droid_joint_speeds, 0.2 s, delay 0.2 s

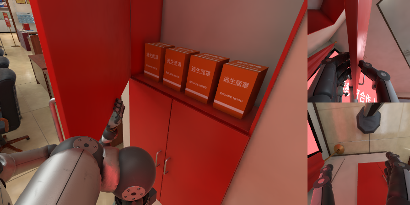R joints 4 145 40 121 -79 66 59, 336 -253 1425, 1 0 -100, 1 100 0, 126, tips 0 -75 145, 23 74 147, 0 74 147, -23 74 147. L joints 46 35 -48 99 51 48 -114, 530 151 1527, -12 -35 93, -71 69 17, 7, tips 0 7 144, 23 -18 146, 0 -18 147, -23 -19 146. Torso joints 867. Camera 230 -396 1879, 62 62 -48, 73 -68 6

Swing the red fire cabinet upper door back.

[0.00, 0.00, 0.00, 0.00, 0.00, 0.00, 0.00, 0.00, 0.000, 0.000, 0.000, 0.000, 0.000, 0.000, 0.000, 0.000, 0.000, 0.000, 0.000, 0.000, 0.26, -0.35, -0.15, -0.52, -0.06, -0.05, -0.45, 1.00, 0.000, 0.000, 0.000, 0.000, 0.000, 0.000, 0.000, 0.000, 0.000, 0.000, 0.000, 0.000, 0.000]
